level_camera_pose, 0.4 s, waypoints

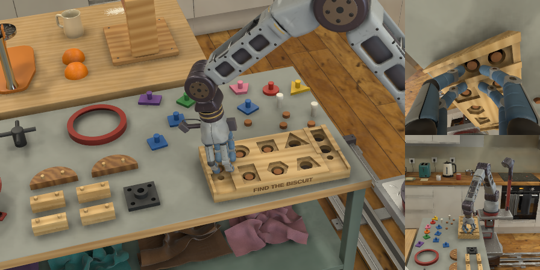R 5 1075 1233, 17 99 -3, 15 0 99, 25, tips 18 -21 147, 18 20 147, -18 18 146, -18 -18 146. Base. Camera 1126, -3 62 78, 100 5 0
R501769558517599497515500599025t500500500i500500500m500500500r500500500 B500500500

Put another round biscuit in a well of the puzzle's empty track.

R501768558517599497515500599032t500495500i500504500m500507501r500494501
